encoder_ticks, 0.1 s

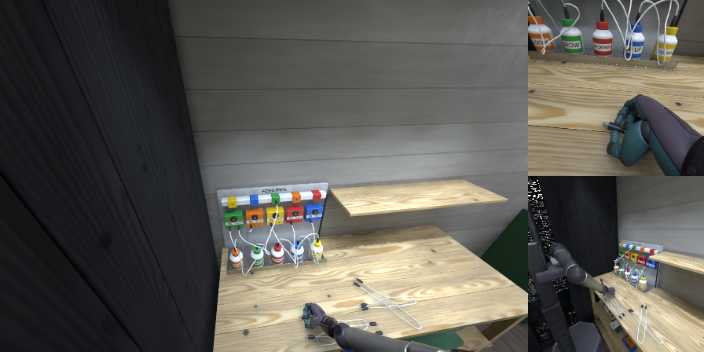R joints 83 104 36 98 -53 -12 -12, 430 -108 -2, 13 52 -85, 97 -24 0, 4, tips 17 32 107, 18 59 109, 6 44 74, -10 41 66, -21 39 60. Torso joints 914. Base. Camera 32 140 1008, 87 -11 -47, -13 -99 0
2998,3233,2462,3163,1448,1916,1910,4,17,32,107,18,59,109,6,44,74,-10,41,66,-21,39,60,914,0,0,2048

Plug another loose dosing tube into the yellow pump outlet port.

2998,3233,2461,3163,1448,1916,1910,0,18,39,103,19,50,104,6,44,72,-10,41,65,-21,39,59,914,0,0,2048
